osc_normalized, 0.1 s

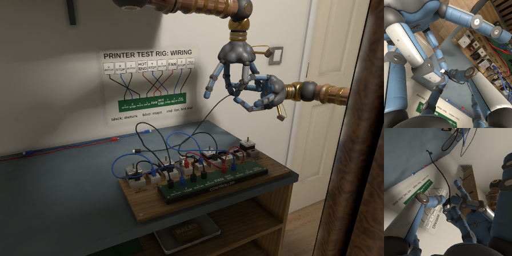R 625 -238 194, 33 94 0, 0 0 100, 24, tips 0 -22 179, 146 0 157, 0 22 179, -144 0 159. L 627 -219 203, 0 0 -100, -100 1 0, 10, tips 0 14 178, 116 0 177, 0 -15 178, -116 0 177. Base. Camera -176 386 451, 82 -44 -37, -47 -88 1

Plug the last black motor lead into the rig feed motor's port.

[0.000, 0.000, 0.000, 0.000, 0.000, 0.000, 0.83, 0.000, 0.019, 0.000, 0.000, 0.000, 0.000, 0.000, -0.019, 0.000, 0.000, 0.000, 0.000, 0.000, 0.000, 0.000, 0.000, 0.000, 0.000, 1.00, 0.000, 0.000, 0.000, 0.000, 0.000, 0.000, 0.000, 0.000, 0.000, 0.000, 0.000, 0.000, 0.000, 0.000, 0.000]
